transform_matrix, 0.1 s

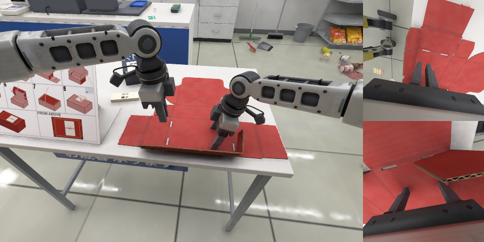R 510 -45 817, -1 24 -97, -100 -3 0, 75. L 468 111 928, 2 -12 -99, 100 3 1, 11. Base. Head 8 45. Camera 117 11 1266, 70 10 -71, 14 -99 0
right matrix: 0.025 -1.000 -0.006 0.510 -0.970 -0.026 0.243 -0.045 -0.243 0.000 -0.970 0.817; gripper: 0.075
left matrix: -0.024 1.000 0.015 0.468 0.993 0.026 -0.118 0.111 -0.118 0.013 -0.993 0.928; gripper: 0.011
base: 0.000 0.000 0.000
head: 0.139 0.787

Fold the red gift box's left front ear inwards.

right matrix: 0.023 -1.000 -0.007 0.511 -0.970 -0.024 0.242 -0.045 -0.242 0.001 -0.970 0.800
left matrix: -0.025 1.000 -0.002 0.423 0.998 0.025 -0.059 0.131 -0.059 -0.003 -0.998 0.922
head: 0.137 0.786
